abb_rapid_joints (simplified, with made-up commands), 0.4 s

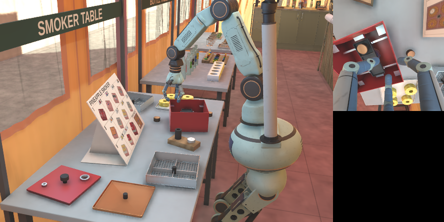R joints 21 16 115 4 41 11, 385 -155 156, 0 0 -100, 81 -58 0, 47, tips 0 -32 147, 27 16 147, -28 16 147. Torso joints 270. Base. Camera 46 1593 785, 20 -91 -37, -97 -22 2
MoveAbsJ [21.4,15.8,115.5,4.4,41.2,11.1], v10, fine, tool0;
g_MoveTo 47.4;
Set_thumb [0.0,-31.7,146.5];
Set_index [27.2,15.9,146.7];
Set_middle [-27.7,15.9,146.9];
Set_torso [269.9];
Set_base [0.0,0.0,0.0];

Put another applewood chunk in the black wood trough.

MoveAbsJ [20.8,25.7,98.7,3.4,47.5,30.9], v300, fine, tool0;
g_MoveTo 47.9;
Set_index [27.3,16.4,146.8];
Set_middle [-28.0,16.0,146.8];
Set_base [-0.1,0.0,0.0];
